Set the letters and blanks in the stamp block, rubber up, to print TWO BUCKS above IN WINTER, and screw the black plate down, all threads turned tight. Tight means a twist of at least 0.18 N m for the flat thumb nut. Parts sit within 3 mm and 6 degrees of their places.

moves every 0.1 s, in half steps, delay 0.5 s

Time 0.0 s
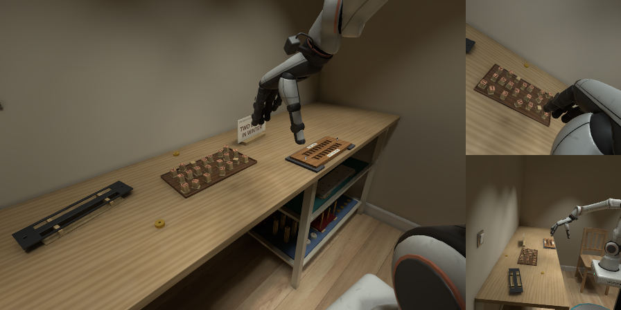C527 R530556395500600500447500585136t521485675i530648677m506649678r482650673l460647646e555461271

hold
Ri499500500m500498500
Ri497500500m500473498r500485502l500497502
Ri494500500m501437479r501441491l502469509
Ri493500499m502423446r502416458l509424494
Rm503445439r503430425l510414454
Rm502478457r502470440l506446436
Rm501496484r501494471l501487452
R500500500m500499491r501500495l499502479
Rm500500494r501500497l501500495
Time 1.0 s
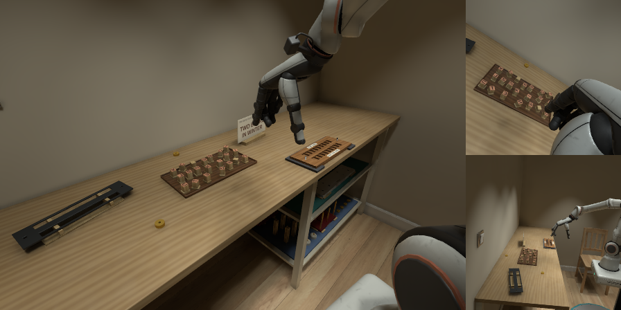C527 R530556395500600500447500585110t521484675i524647677m507584654r483588661l464608655e555461271

Rr500501493l501500495 B503498500
B512492500
Rr500500497l501501498 B524485500
Rr500500499 B535478500
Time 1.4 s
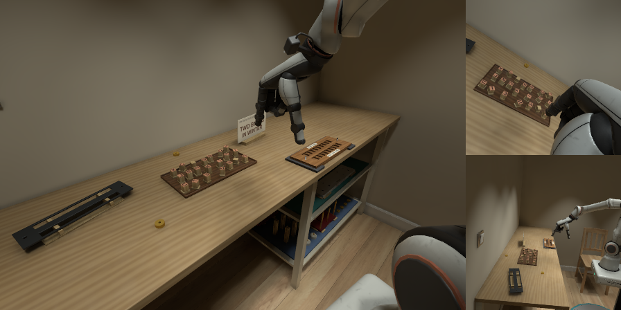C527 R530556395500600500447500585097t521484675i522643678m509562610r485556600l469555589e555461271

B543473500
B548470500
B550469500
B550469500
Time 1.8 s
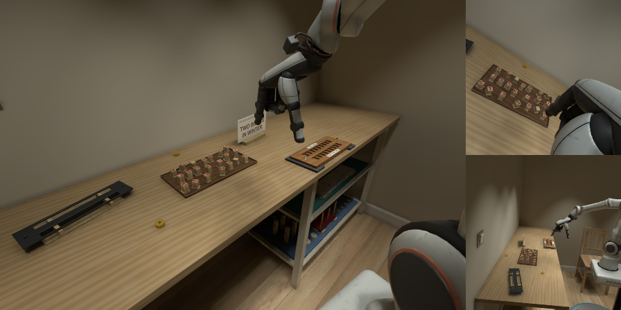C527 R530556400500600500447500585097t521484675i522643678m509562606r486557594l470555585e555461277

B546471500
B539476499
B529482499
B518489500
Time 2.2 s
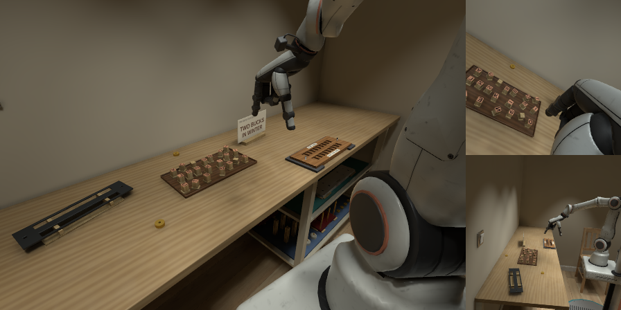C527 R529556421500600500447500585097t521484675i522643678m509562606r486557594l470556585e555461294

hold
hold
hold
hold
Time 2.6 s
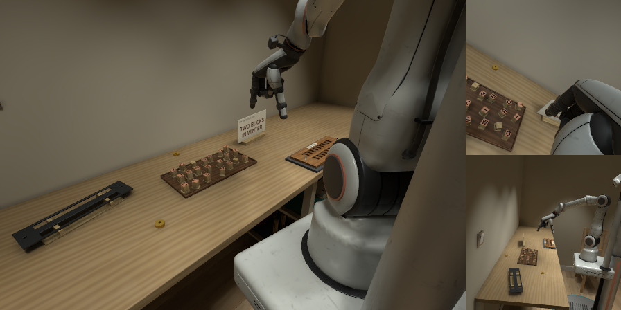C527 R529556445500600499447501585097t521484675i522643678m509562606r486557594l470556585e554461318

hold
hold
hold
R500500500
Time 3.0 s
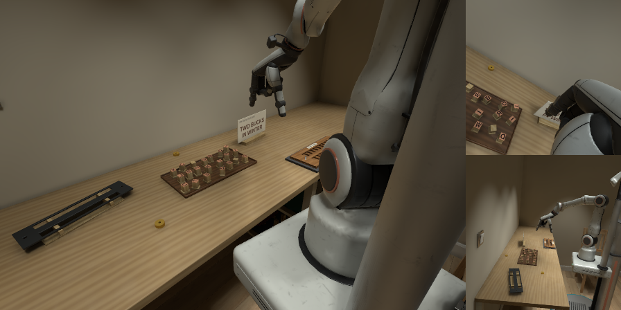C527 R529556447500600500447500585097t521484675i522643678m509562606r486557594l470556585e554461323

R500508500e500510500
R501522498e500524500
R501538498e500536500
R500548500e499540502
R500550500e499540504
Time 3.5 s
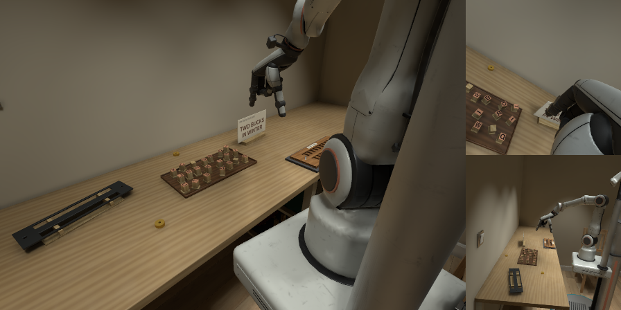C527 R529556447500600500447500585097t521484675i522643678m509562606r486557594l470556585e554461324

R501544498e500540500
R503536499e501540498
R502536501e500542500
R500540500e500542500
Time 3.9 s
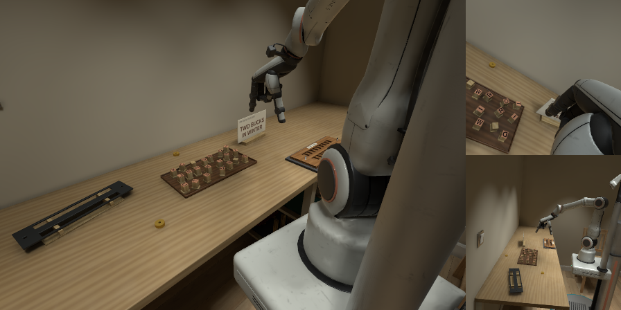C527 R529564447500600499447500585097t521484675i522643678m509562606r486557594l470556585e554468324

R500540500e500542500
R501536498e501542498
R500526500e499540496
R500514500e501526496
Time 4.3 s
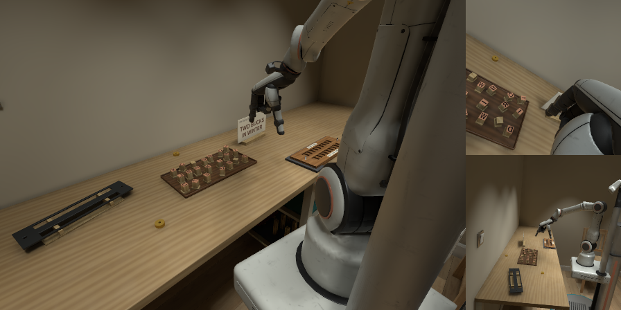C527 R529572447500600500447500585097t521484675i522643678m509562606r486557594l470556585e554475324

hold
hold
hold
hold
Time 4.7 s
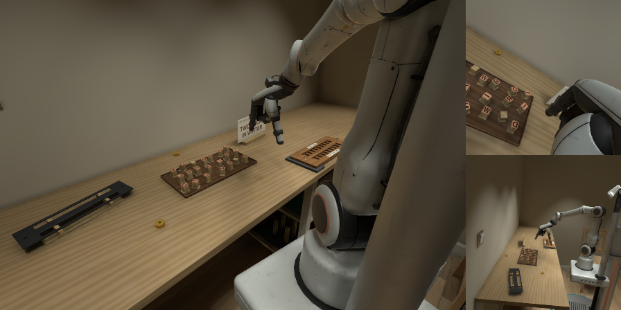C527 R529581447500600499447500585097t521484675i522643678m509562606r486557594l470556585e554484324

R495502496500502500500t500501500i500501500
R487504490500506500500t500506501i500495500
R474506483500510500500t500511501i500490500
R465510479500514500500t500515501i500488500
